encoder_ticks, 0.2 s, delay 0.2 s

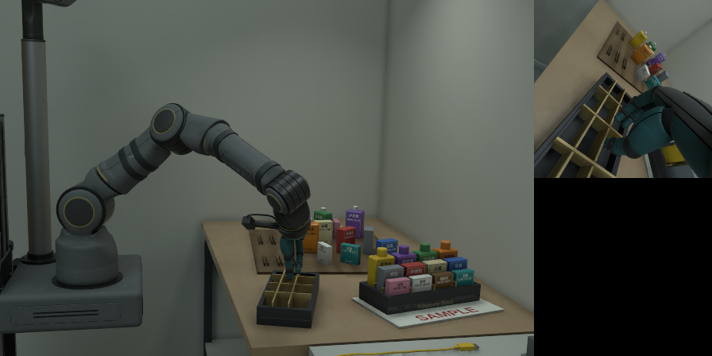R joints 12 43 -40 80 63 91 -128, 470 -187 80, 4 5 -100, 41 91 6, 25, tips 13 21 105, 18 58 106, 4 59 105. Torso joints 517. Base. Camera 170 -1405 470, 19 97 -16, 98 -19 2
2180,2537,1588,2956,2760,3078,590,25,13,21,105,18,58,106,4,59,105,517,0,0,2048

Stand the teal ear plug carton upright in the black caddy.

2041,2500,1605,2970,2797,2937,752,26,13,20,105,18,59,106,4,59,105,517,0,0,2048
